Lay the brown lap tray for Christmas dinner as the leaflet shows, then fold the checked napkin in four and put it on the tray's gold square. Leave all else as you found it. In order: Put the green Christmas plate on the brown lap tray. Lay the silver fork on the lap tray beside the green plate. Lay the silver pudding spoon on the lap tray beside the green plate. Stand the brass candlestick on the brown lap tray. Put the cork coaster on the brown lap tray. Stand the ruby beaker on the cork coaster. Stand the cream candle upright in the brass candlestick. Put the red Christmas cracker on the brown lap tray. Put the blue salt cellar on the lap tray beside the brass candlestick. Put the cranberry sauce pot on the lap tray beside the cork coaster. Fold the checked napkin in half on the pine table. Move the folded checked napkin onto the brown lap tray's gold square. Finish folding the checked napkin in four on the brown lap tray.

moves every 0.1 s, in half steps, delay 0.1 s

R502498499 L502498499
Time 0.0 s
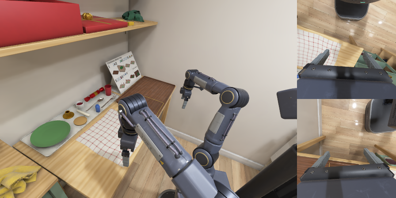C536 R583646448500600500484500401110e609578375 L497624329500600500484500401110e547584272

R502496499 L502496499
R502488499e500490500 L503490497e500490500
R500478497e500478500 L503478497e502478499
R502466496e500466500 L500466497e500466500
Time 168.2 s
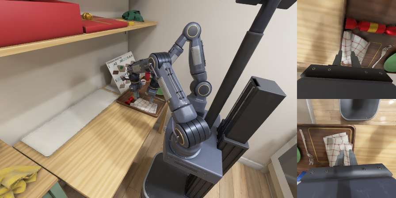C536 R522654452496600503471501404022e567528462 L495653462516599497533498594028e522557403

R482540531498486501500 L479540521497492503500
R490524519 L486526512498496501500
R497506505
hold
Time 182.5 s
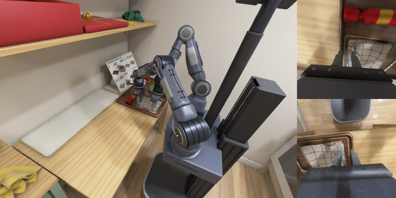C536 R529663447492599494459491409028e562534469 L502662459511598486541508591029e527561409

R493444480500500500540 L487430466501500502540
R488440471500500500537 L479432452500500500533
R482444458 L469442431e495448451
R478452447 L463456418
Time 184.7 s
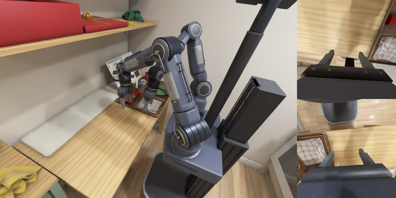C536 R516638419492599494459491409080e567528460 L483635417511598486541508591080e523535378

R521528561503486497500
R527536580503482497495
R528538584503480497495
R530538586503480497500 L502498499
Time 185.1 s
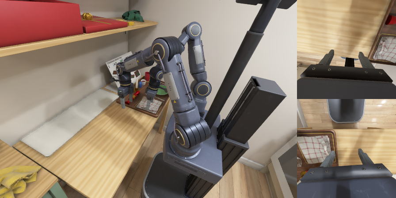C536 R520644432494600495469493405075e569529465 L483635417511598486541508591080e523535378

R531540587505480496500
R529540588505480496495
R530540586505480496500
R526544578503482497495
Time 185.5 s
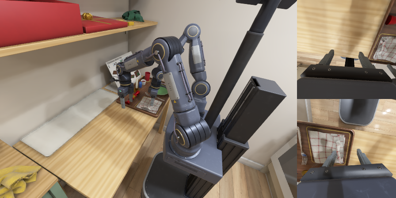C536 R526653451497600496484496401066e571532473 L483635417511598486541508591080e523535378

R521550567503486497500
R514556546503492497495
R507560526502496499500e456538522
R503558513500498500495e452538518
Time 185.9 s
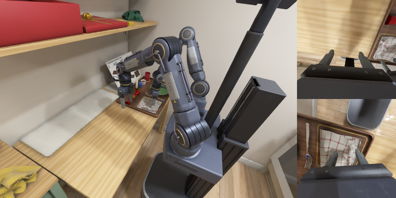C536 R530664464500600497492497400056e568537480 L483635417511598486541508591080e523535378

R502550506e454532508
R501536502501500502495e463522500
R502524499e473518497
R500512497503500500495e486510499
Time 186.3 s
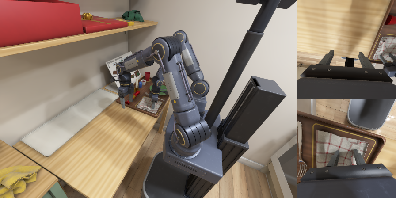C536 R531675466500600497493497400046e559544482 L483635417511598486541508591080e523535378

Re494504500
R500500497500500500495
hold
R502500499500500500495
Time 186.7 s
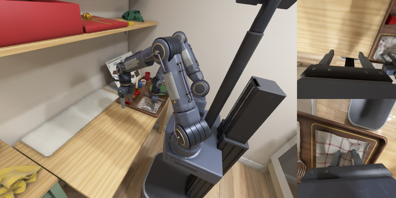C536 R531676466500600498493498400037e558545482 L483635417511598486541508591080e523535378

hold
R502500499500502500495
hold
R502500499500500500495
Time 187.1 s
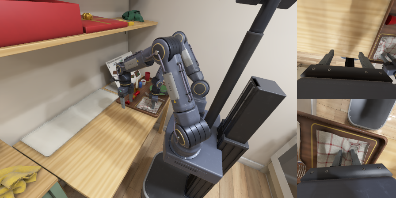C536 R530676466500600498493498400027e558545482 L483635417511598486541508591080e523535378

hold
R502500499500500500495
R502500499500500500540
R500500497500500500540
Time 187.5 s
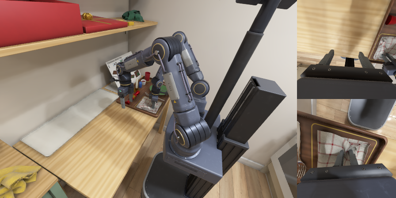C536 R530676466500600498493498400018e558545482 L483635417511598486541508591080e523535378

R500500494500500500540
R501500486500500500540
R502500477500500500540
R500500473500500500540
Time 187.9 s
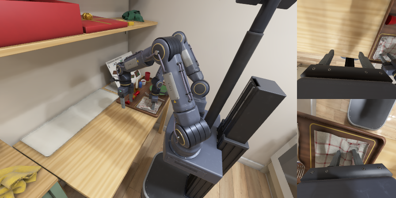C536 R530676464500600498493498400044e557545482 L483635417511598486541508591080e523535378

R500500473500500500540
R501500480500500500537
R501500492
hold
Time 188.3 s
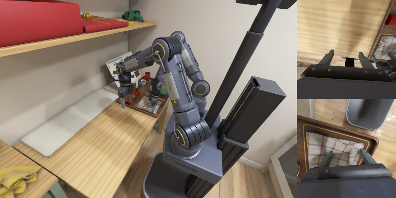C536 R530675460500600498493498400094e554544478 L483635417511598486541508591080e523535378

hold
hold
hold
hold
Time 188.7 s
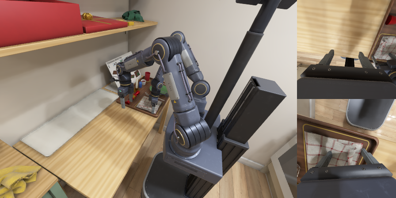C536 R530675460500600498493498400095e554544478 L483635417511598486541508591080e523535378

hold
R503488497
R503476497
R502468499
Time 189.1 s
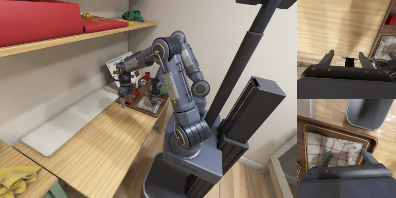C536 R530674460500600498493498400095e555544478 L483635417511598486541508591080e523535378

R500466497
R500478497
R502492499
hold
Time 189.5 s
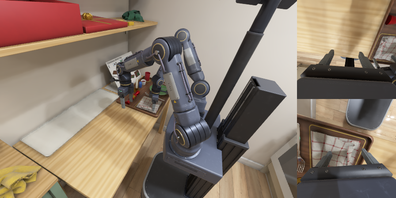C536 R530669459500600498493498400095e561540479 L483635417511598486541508591080e523535378

hold
R504498505500500500460
R509500511500500500460
R511500512500500500460
R511498512
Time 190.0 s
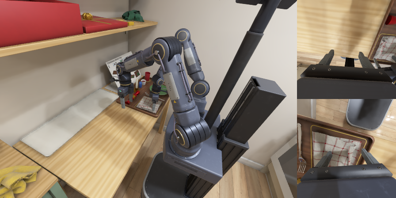C536 R531669461500600498493498400095e562540480 L483635417511598486541508591080e523535378

R509498513500500500460
R509498513500500500460
R509500513500500500470
R509502511500504500500
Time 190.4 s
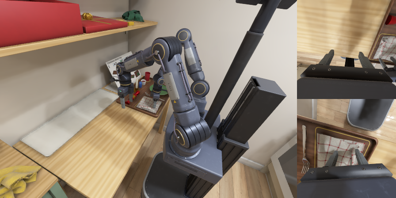C536 R533669464500600498493498400055e564540481 L483635417511598486541508591080e523535378

R507512505501528502500
R504522502503548500500
R502524499502536499500
R499522498
